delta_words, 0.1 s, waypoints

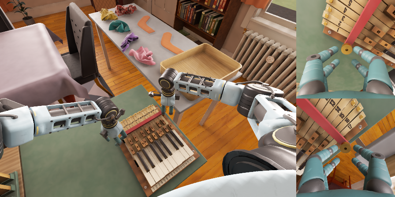R 102 642 424, 8 100 -1, 14 0 99, 35, tips 18 -26 131, 19 26 131, -19 23 131, -19 -23 131. L -153 641 262, -4 100 -7, 88 0 -48, 34, tips 19 26 131, 19 -25 131, -19 -23 131, -19 23 131. Base. Camera 728, 0 79 61, 100 0 0

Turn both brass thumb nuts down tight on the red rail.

R left 6 away 17 ccw 61 close 1t500500500i500500500m500502501r500498500 L right 18 ccw 61 open 1t500500500i500500500m500498500r500501500 B500500500
